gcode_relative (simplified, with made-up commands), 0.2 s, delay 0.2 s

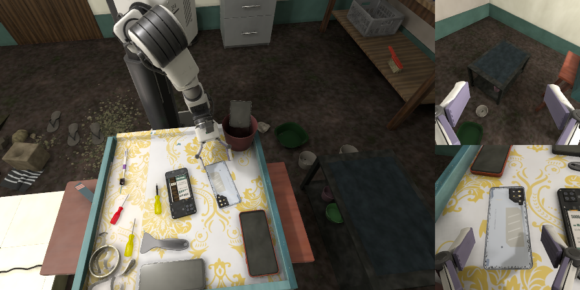R 455 -490 898, 52 -63 -58, -77 -64 0, 87. L 590 318 1180, 72 -54 -43, -54 -83 14, 96. Camera 615 -863 1562, -23 54 -81, 94 34 -3

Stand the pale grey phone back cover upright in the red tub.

T1 G91 G1 X1.2 Y-0.7 Z-16.3 A0.0 B-0.2 C-0.4 S87.0
T2 G91 G1 X0.4 Y0.2 Z-0.2
